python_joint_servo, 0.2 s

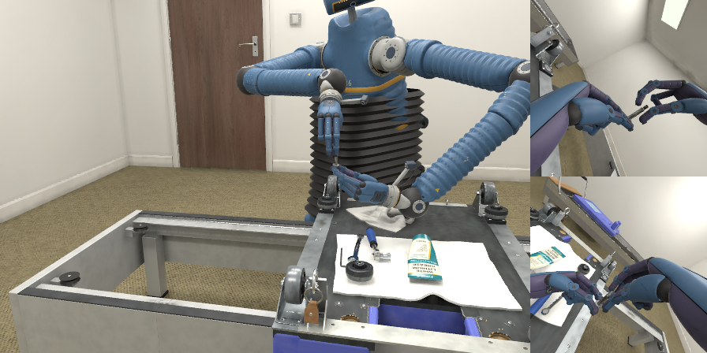R joints 100 -16 -89 80 37 -60 64, 638 541 249, 16 21 -97, 69 68 26, 22, tips 15 23 144, 24 60 142, 7 61 142, -8 32 70. L joints 32 85 -57 102 68 60 108, 628 547 201, 39 -83 40, -90 -43 -2, 0, tips 16 -32 144, 14 -52 143, 7 -36 66, -10 -36 57. Torso joints 112. Camera 1417 1496 517, -49 -83 -27, -86 51 -2
right.servo_j([1.741, -0.282, -1.551, 1.401, 0.649, -1.053, 1.110])
right.gripper.move(0.022)
right.move_thumb(0.015, 0.023, 0.144)
right.move_index(0.024, 0.060, 0.142)
right.move_middle(0.007, 0.061, 0.142)
right.move_ring(-0.008, 0.032, 0.070)
left.servo_j([0.562, 1.491, -0.993, 1.774, 1.188, 1.053, 1.882])
left.gripper.move(0.000)
left.move_thumb(0.016, -0.032, 0.144)
left.move_index(0.014, -0.052, 0.143)
left.move_middle(0.007, -0.036, 0.066)
left.move_ring(-0.010, -0.036, 0.057)
torso.move(0.112)

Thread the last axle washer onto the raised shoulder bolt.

right.servo_j([1.754, -0.258, -1.533, 1.420, 0.667, -1.059, 1.093])
right.gripper.move(0.019)
right.move_thumb(0.015, 0.026, 0.144)
right.move_index(0.024, 0.059, 0.142)
right.move_middle(0.007, 0.060, 0.142)
left.move_thumb(0.016, -0.054, 0.142)
left.move_index(0.019, -0.028, 0.130)
